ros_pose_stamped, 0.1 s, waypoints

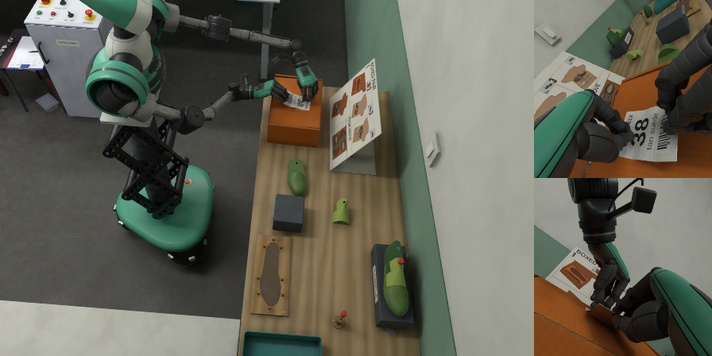R 582 140 146, 88 -5 -47, 47 -4 88, 0, tips 15 40 124, 22 50 125, 2 50 123, -12 46 120, -28 49 109. L 665 143 129, 13 -23 -96, -43 86 -27, 0, tips 12 -49 121, 21 -46 124, 6 -52 125, -13 -51 121, -27 -53 109. Base. Camera 529 -1246 1513, 0 57 -82, 100 6 4
right_pose: {position: {x: 0.5824, y: 0.1405, z: 0.1455}, orientation: {x: 0.626, y: 0.586, z: 0.355, w: 0.373}}
right_gripper: {position: 0.0000}
right_thumb: {thumb_x: 0.0151, thumb_y: 0.0399, thumb_z: 0.1241}
right_index: {index_x: 0.0217, index_y: 0.0496, index_z: 0.1254}
right_middle: {middle_x: 0.0023, middle_y: 0.0497, middle_z: 0.1231}
right_ring: {ring_x: -0.0118, ring_y: 0.0457, ring_z: 0.1202}
right_little: {little_x: -0.0280, little_y: 0.0489, little_z: 0.1093}
left_pose: {position: {x: 0.6649, y: 0.1433, z: 0.1287}, orientation: {x: -0.229, y: 0.964, z: -0.129, w: 0.039}}
left_gripper: {position: 0.0000}
left_thumb: {thumb_x: 0.0123, thumb_y: -0.0486, thumb_z: 0.1206}
left_index: {index_x: 0.0209, index_y: -0.0460, index_z: 0.1237}
left_middle: {middle_x: 0.0058, middle_y: -0.0522, middle_z: 0.1250}
left_ring: {ring_x: -0.0127, ring_y: -0.0507, ring_z: 0.1213}
left_little: {little_x: -0.0271, little_y: -0.0529, little_z: 0.1094}
base: {forward: 0.0000, left: 0.0000, turn_left: 0.000}

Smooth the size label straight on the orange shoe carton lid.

right_pose: {position: {x: 0.5834, y: 0.1405, z: 0.1450}, orientation: {x: 0.629, y: 0.588, z: 0.351, w: 0.368}}
right_thumb: {thumb_x: 0.0155, thumb_y: 0.0612, thumb_z: 0.1151}
right_index: {index_x: 0.0188, index_y: 0.0328, index_z: 0.1175}
right_middle: {middle_x: 0.0044, middle_y: 0.0418, middle_z: 0.1186}
right_ring: {ring_x: -0.0118, ring_y: 0.0455, ring_z: 0.1200}
right_little: {little_x: -0.0278, little_y: 0.0499, little_z: 0.1094}
left_pose: {position: {x: 0.6581, y: 0.1425, z: 0.1194}, orientation: {x: -0.228, y: 0.965, z: -0.126, w: 0.031}}
left_gripper: {position: 0.0005}
left_thumb: {thumb_x: 0.0199, thumb_y: -0.0798, thumb_z: 0.1003}
left_index: {index_x: 0.0182, index_y: -0.0277, index_z: 0.1135}
left_middle: {middle_x: 0.0046, middle_y: -0.0386, middle_z: 0.1186}
left_little: {little_x: -0.0271, little_y: -0.0530, little_z: 0.1094}
base: {forward: 0.0000, left: 0.0005, turn_left: 0.000}
